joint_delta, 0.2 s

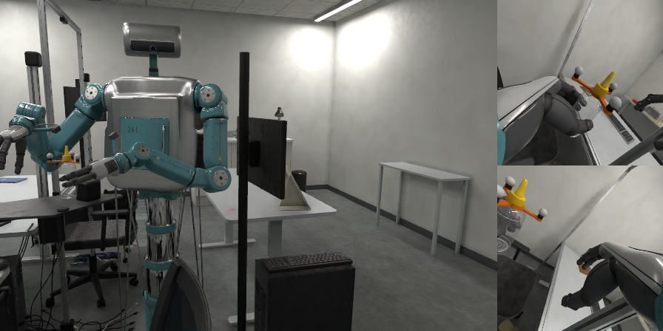R joints 22 32 -12 127 30 -79 18, 487 -220 441, 32 9 -94, 91 25 33, 70, tips 15 4 124, 24 89 126, 6 89 125. L joints 15 11 -45 117 -14 -50 109, 457 -49 411, 39 -85 -34, -91 -42 1, 30, tips 15 -24 124, 24 -68 125, 6 -69 125. Torso joints 498. Base. Camera 1295 671 626, -96 -22 -17, -23 97 1

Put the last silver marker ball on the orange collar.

R498501502500502502499499t500501500i500500500m500500500 L500498499499498499500485t500491498i500502500m500507498 B461482499
